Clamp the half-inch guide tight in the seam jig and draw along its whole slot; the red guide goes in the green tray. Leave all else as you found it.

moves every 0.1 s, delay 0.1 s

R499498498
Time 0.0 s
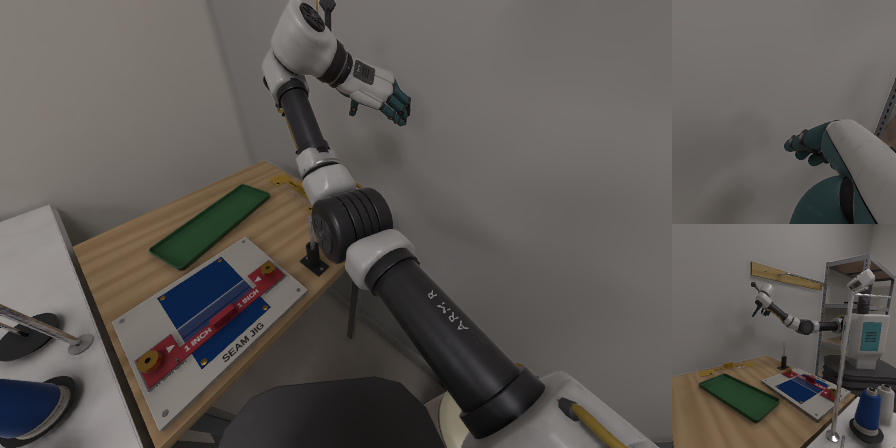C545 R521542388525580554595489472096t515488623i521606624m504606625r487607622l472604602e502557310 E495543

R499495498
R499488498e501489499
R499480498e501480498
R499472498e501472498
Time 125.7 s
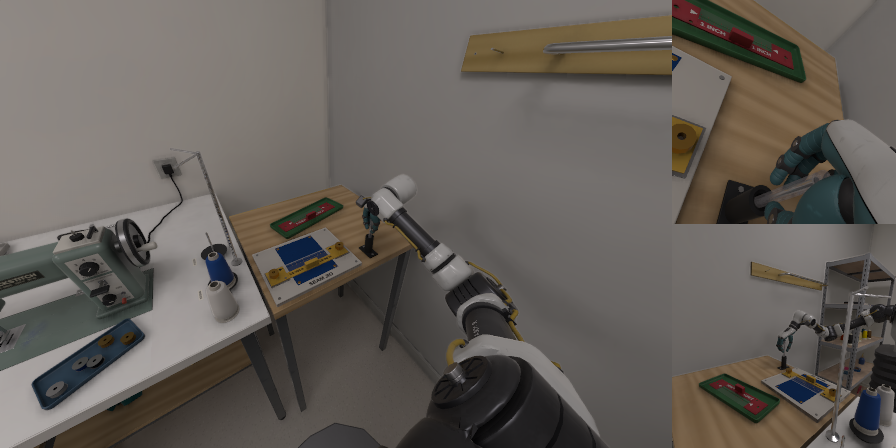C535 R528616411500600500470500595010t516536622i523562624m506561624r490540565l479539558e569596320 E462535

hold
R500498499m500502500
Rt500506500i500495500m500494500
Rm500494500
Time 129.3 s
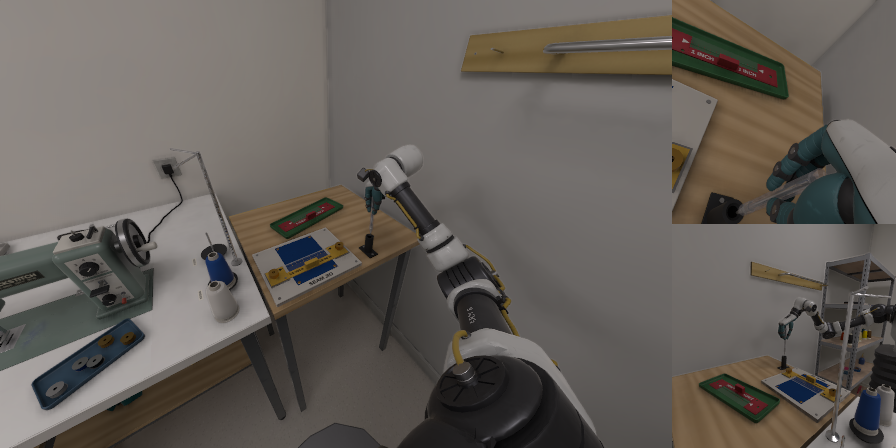C535 R528597411500600500470500595002t515538624i523556626m506555625r490542556l478542551e564590326 E462535

R500498499
hold
R498498498t500515494m500493497r500501500
R491499495500499500500
R480499491500498500500
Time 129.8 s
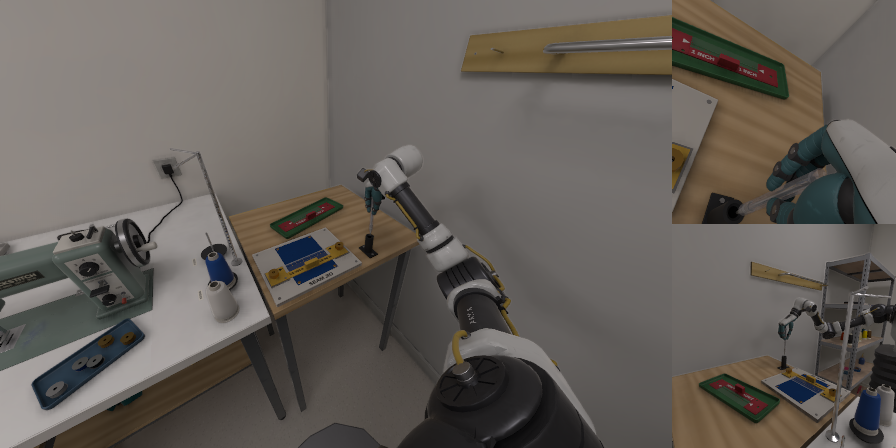C535 R528597411500600500470500595002t515538624i523556626m506555625r490542556l478542551e564590326 E462535

R466500485500496500500
R455501480500495500500
R448502477500494500500
R445502476500494500500
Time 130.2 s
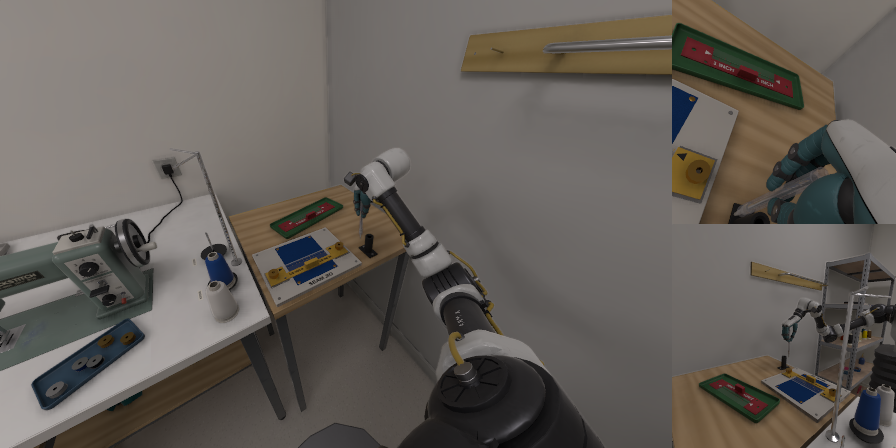C535 R516598406500600500465500594002t514539624i523556626m506555625r490543556l478542551e556596327 E462535

R444502476500494500500
R443502476500494500500
R443502476500494500500
R444502475500494500500
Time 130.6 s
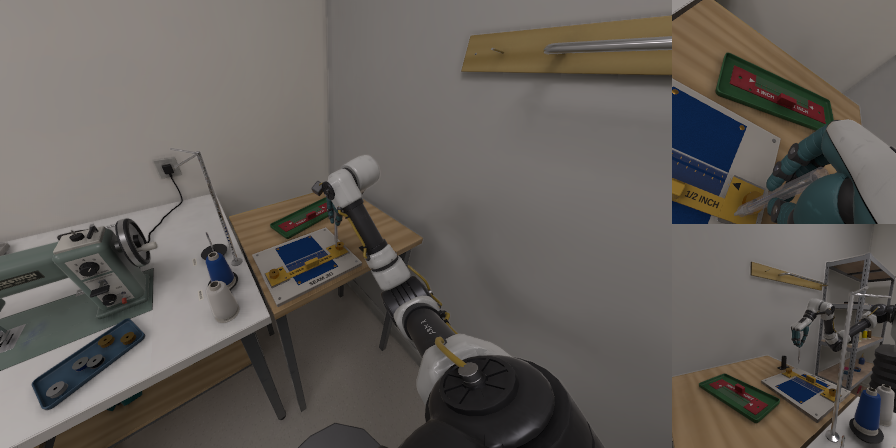C535 R494599397500600500458500591002t514539624i523556626m506555625r490543556l478542551e533606325 E462535

R445502475500494500500
R445504475500493500500
R448508477500494500500t502514495i499491496
R455513480500495500500
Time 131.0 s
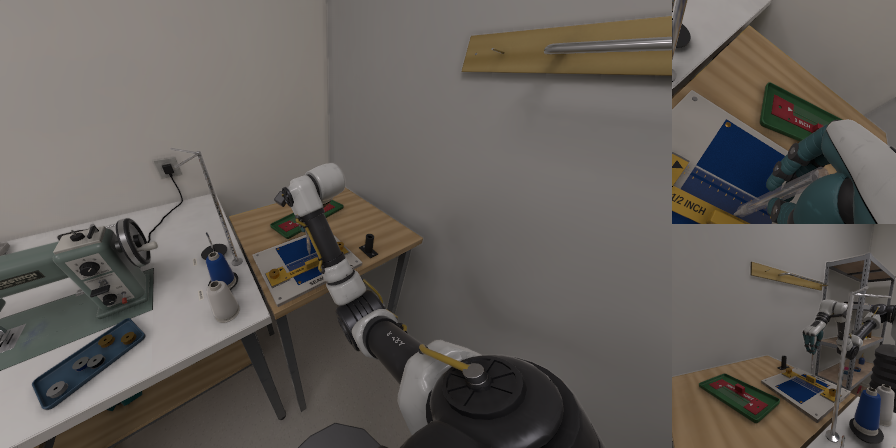C535 R472601388500600500450500587002t514539624i523556626m506555625r490543556l478542551e508610319 E462535

R470518487500497500500
R487520493
R498514498
hold
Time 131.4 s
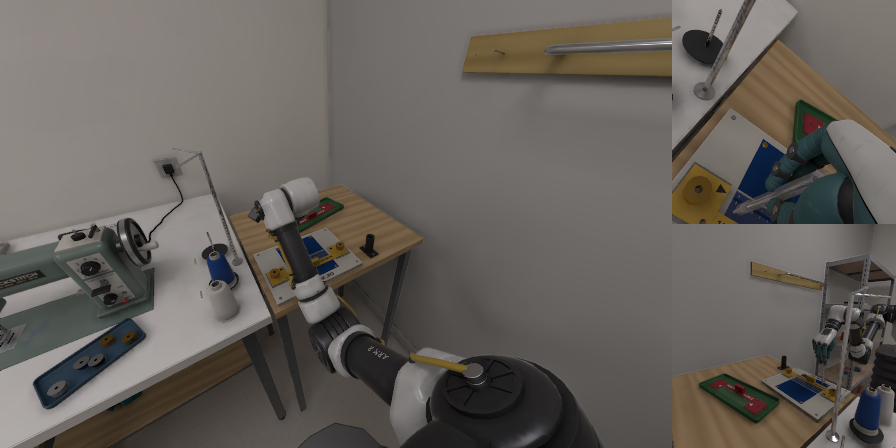C535 R460608383500600500446500584002t514539624i525555625m506555625r490543556l478542551e498613311 E462535

hold
hold
hold
hold
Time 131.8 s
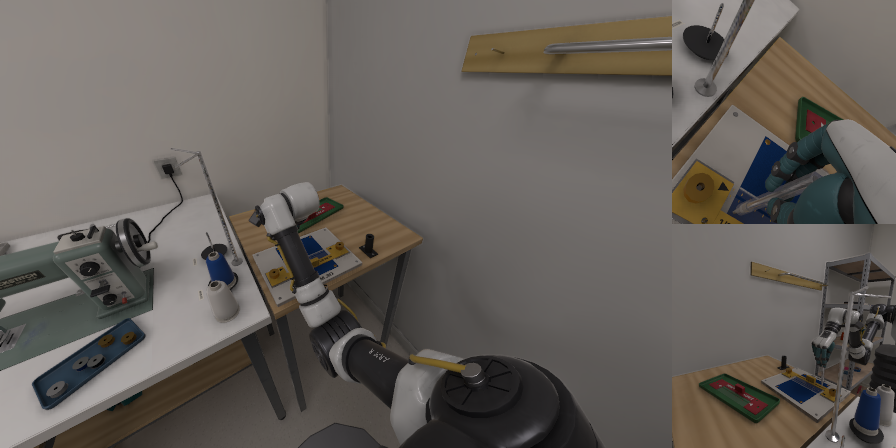C535 R460610383500600500446500584002t514539624i525555625m506555625r490543556l478542551e498613310 E462535

hold
R499499500
R497499501
R495500502
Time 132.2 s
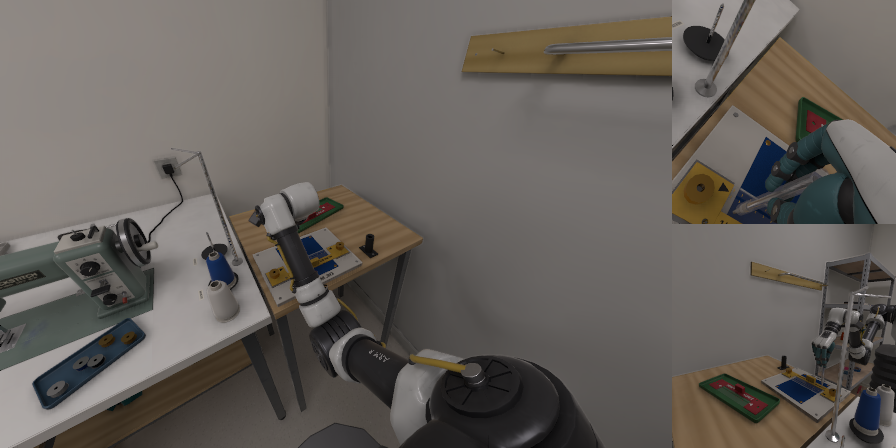C535 R459610383500600500446500584002t514539624i525555625m506555625r490543556l478542551e498613310 E462535

R495500502
R495500502
R496499502
R496500502
